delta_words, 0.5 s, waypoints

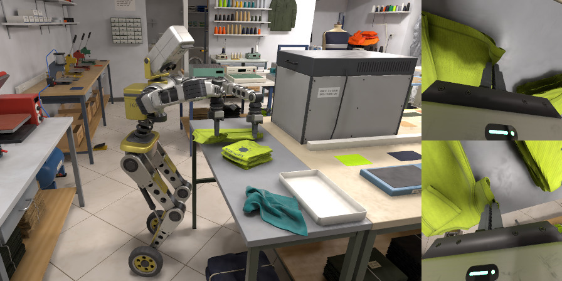R 40 520 1378, 3 99 -11, 20 -11 -97, 3. L 250 565 1470, 3 99 -14, 21 -15 -97, 4. Base. Camera 1457, 1 38 93, 100 -2 0

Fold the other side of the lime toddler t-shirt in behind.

R left 5 up 24 away 34 tipnear 5 tipright 1 close 2 L left 1 up 11 away 7 tipnear 7 cw 1 tipright 1 close 3 B500500500
